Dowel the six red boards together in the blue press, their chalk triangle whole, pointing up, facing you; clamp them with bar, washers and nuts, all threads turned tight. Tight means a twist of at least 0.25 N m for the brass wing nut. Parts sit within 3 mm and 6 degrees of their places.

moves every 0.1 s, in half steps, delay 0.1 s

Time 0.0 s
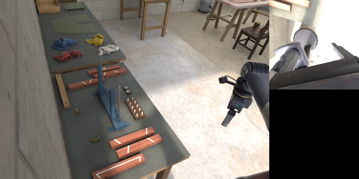C542 R609645378500600500556500583110e598583294

hold
B499498501
B498491503
B495482506
B493472509
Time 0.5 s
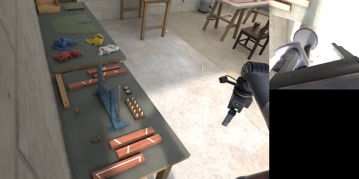C542 R610645380500600500555500583110e601583296

B491464512
B489456515
B487451516
B486445518
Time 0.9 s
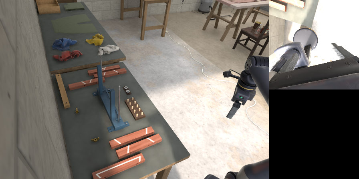C542 R621645393500600500552500586110e615583308

B485439521
B485436522
B484432522
B483432522
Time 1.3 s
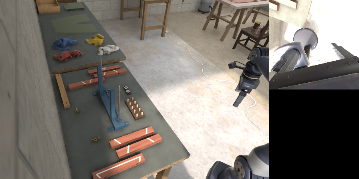C542 R635645413500600500546500589110e635583328

B483433522
B484434523
B485438521
B485442519
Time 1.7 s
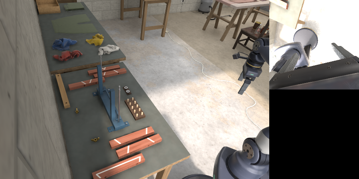C542 R649645435499600500540500592110e654583349

B486446518
B488452516
B490460514
B492468511
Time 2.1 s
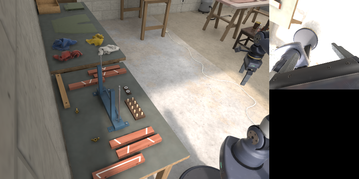C542 R658645451499600500536501593110e667583366

B494476508
B496485505
B499494502
B501496502
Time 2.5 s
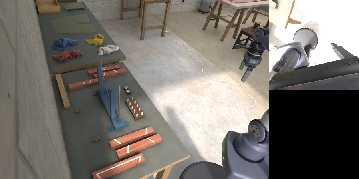C542 R661645457499600500534501594110e671583372

B504492505
B507486510
B510480514
B513475517
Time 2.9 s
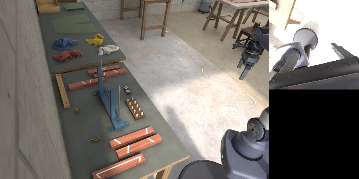C542 R657645462500600500531500595110e671583378

B515470520
B518464525
B521459528
B523455531
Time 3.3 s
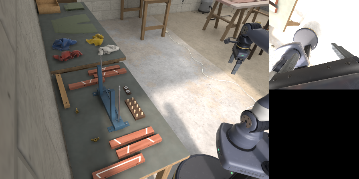C542 R649645477500600500524500597110e668583394

B525452534
B527449536
B529445538
B531441540
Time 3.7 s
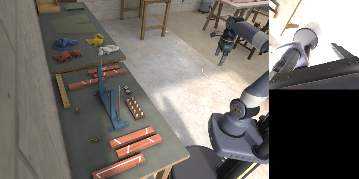C542 R634645497500600500514500599110e662583417

B533438543
B533438543
B534437544
B534436545
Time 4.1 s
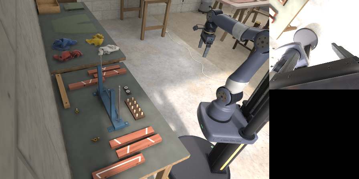C542 R614645520500600500501500600110e652583444

B535434546
B535435545
B534437544
B533438544
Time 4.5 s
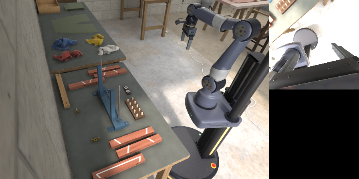C542 R589645540500600500487500599110e637583470

B532439542
B531442540
B530444539
B527447536
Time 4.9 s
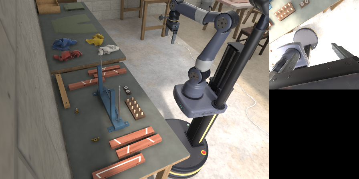C542 R564645556500600499475500597110e621583492

B525450534
B523455531
B521460528
B518465525
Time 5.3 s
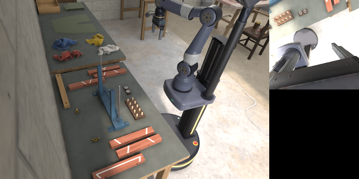C542 R544645566500600499466500594110e607583508

B516470521
B513474518
B510480514
B507486510
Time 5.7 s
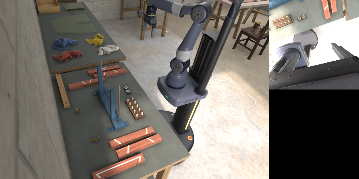C542 R532645570500600499461501592110e598583516

B504492505
hold
hold
hold
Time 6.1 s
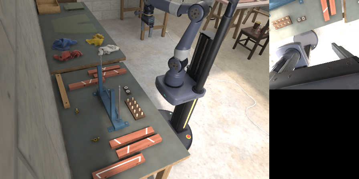C542 R530645571500600500460500592110e596583517

hold
hold
R500504500
R500516500e500516500
R500530500e500532500
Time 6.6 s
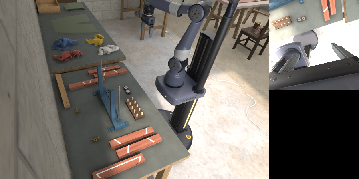C542 R530647571500600500460500592110e597584517

R500540500e500542500
R500550500e500542500
R500550500e500540500
R499544502e499540502
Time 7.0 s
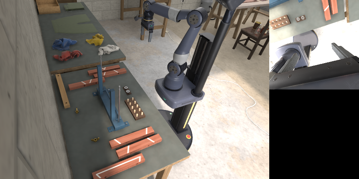C542 R530657571500600500460500592110e597593517

R499540502e500542500
R498538499e500542500
R498542499e500542500
R500540500e500542500
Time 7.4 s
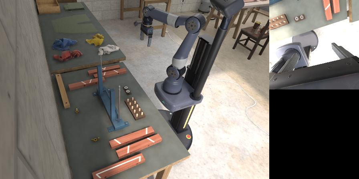C542 R530666571500600500460500592110e596602517

R500542500e500542500
R500538500e500542500
R500542500e500542500
R500538500e500542500
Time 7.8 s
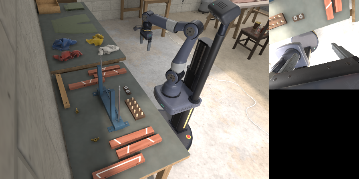C542 R530675571500600500460500592110e596611517

R500528500e500542500
R500514500e500526500
hold
hold
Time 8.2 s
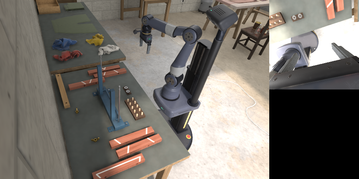C542 R530678571500600500460500592110e597617517

hold
hold
R495504490500500500460
R489506473498500499460
R482512450498498496460
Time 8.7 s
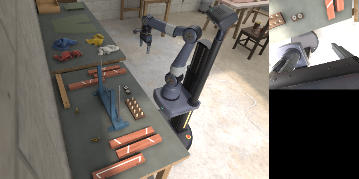C542 R530679569500600499460501592103e597617517

R475518429498498496460
R468522407498498496500
R464526390498498496500
R465530382497496498500
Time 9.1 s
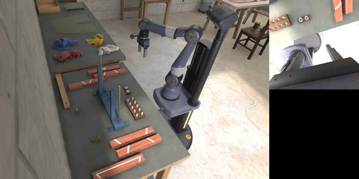C542 R524683552503600498459503591067e600617519

R470530382497496498500
R470530378
R470528378497498501500
R475528378497498501500
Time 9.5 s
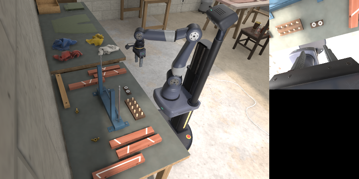C542 R517690525505600498457504590058e598617523

R476530379498498499500
R479530379497498501500
R479530379
R480530377
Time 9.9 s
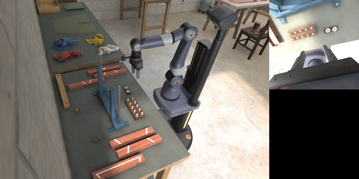C542 R513696499506600498455504589058e588616523

R481532373498498503500
R484530375
R485530378499500504500
R484534375499500504500
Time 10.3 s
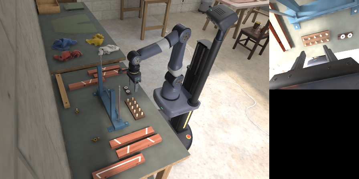C542 R509703472504600498454503589058e575618514

R485534378498500506500
R485534378498500506500
R484534375497500508500
R481536375497502508500
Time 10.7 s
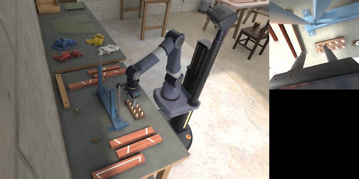C542 R507710445500600499454501589058e564623498

R479536379496502507500
R477538378495502508500
R476538379495502511500
R476542379495502511500
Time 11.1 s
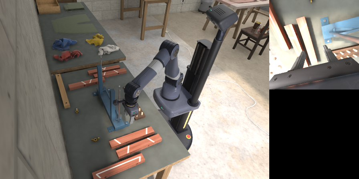C542 R503719418494600498456500590058e556634481

R475544378495502511500
R472544382494502513500
R474546383491502513500
R475550388491502513500
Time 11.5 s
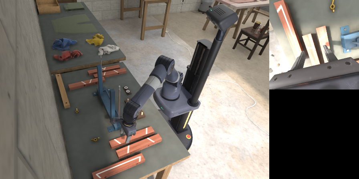C542 R498729392486599495457498590058e551651463

R477552396491502513500
R484552422492502512500
R490548450493502510500
R492534476
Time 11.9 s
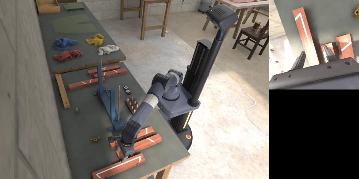C542 R495740373478597491459499591058e549669451

R494522494
hold
R501502503
hold
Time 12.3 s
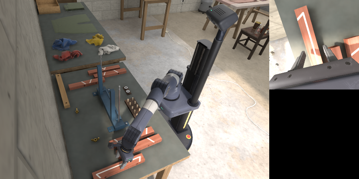C542 R494745371476597490459500591058e548671450

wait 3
R499496504
hold
hold
R502496504
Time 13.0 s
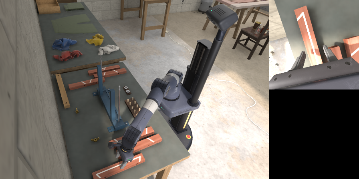C542 R494744371476597490459500591058e548671450

hold
hold
R501504498
R502510497
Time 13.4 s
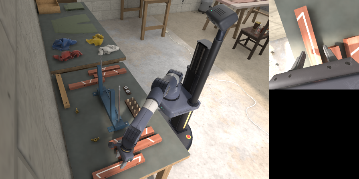C542 R494744371476597490459500591058e549671450

R504518493
R507526493
R506536494
R503538499
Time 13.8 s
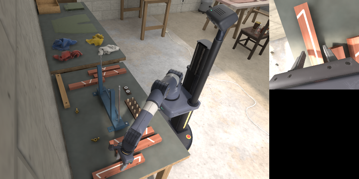C542 R495749369476597490459500591058e549675448

R501530503
R501520503
hold
hold
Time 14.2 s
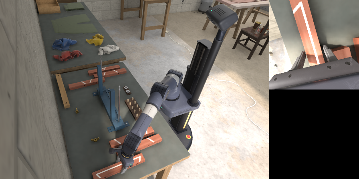C542 R495756369476597490459500591058e548677448

hold
R502498501
hold
hold
R502498501
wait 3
R501498503500500500460
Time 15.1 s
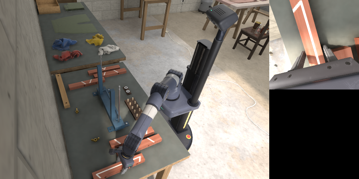C542 R495756369476597490459500591058e548677447

R501498503500500500460
R501498503500500500460
R502498501500500500460
R502498501500500500490
